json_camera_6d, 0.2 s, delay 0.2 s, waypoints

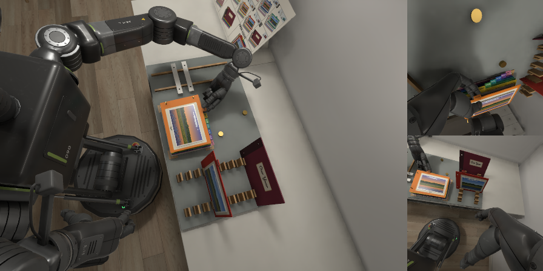R -222 169 439, -49 3 87, 85 25 47, 96, tips 15 -12 123, 23 106 124, 6 106 125, -10 40 66, -22 39 60. L 5 -110 801, -72 66 -18, 1 -25 -97, 12, tips 15 -33 124, 24 -61 125, 7 -61 125, -10 -40 63, -22 -40 57. Base. Camera 1592, 9 -32 -94
{"right": {"position": [-0.222, 0.169, 0.439], "rotation": [0.206, -0.968, 0.144, 0.849, 0.250, 0.465], "gripper": 0.096, "thumb": [0.015, -0.012, 0.123], "index": [0.023, 0.106, 0.124], "middle": [0.006, 0.106, 0.125], "ring": [-0.010, 0.040, 0.066], "little": [-0.022, 0.039, 0.060]}, "left": {"position": [0.005, -0.110, 0.801], "rotation": [0.689, 0.704, -0.172, 0.014, -0.250, -0.968], "gripper": 0.012, "thumb": [0.015, -0.033, 0.124], "index": [0.024, -0.061, 0.125], "middle": [0.007, -0.061, 0.125], "ring": [-0.010, -0.040, 0.063], "little": [-0.022, -0.040, 0.057]}, "base": [0.000, 0.000, 0.000]}

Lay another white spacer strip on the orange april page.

{"right": {"position": [-0.221, 0.169, 0.439], "rotation": [0.202, -0.968, 0.146, 0.851, 0.247, 0.464], "gripper": 0.096, "thumb": [0.015, -0.012, 0.123], "index": [0.023, 0.106, 0.124], "middle": [0.005, 0.106, 0.125], "ring": [-0.010, 0.040, 0.067], "little": [-0.021, 0.038, 0.060]}, "left": {"position": [0.004, -0.108, 0.801], "rotation": [0.688, 0.704, -0.173, -0.111, -0.134, -0.985], "gripper": 0.012, "thumb": [0.015, -0.033, 0.124], "index": [0.024, -0.061, 0.125], "middle": [0.007, -0.060, 0.125], "ring": [-0.010, -0.040, 0.064], "little": [-0.021, -0.039, 0.058]}, "base": [0.000, 0.000, 0.000]}
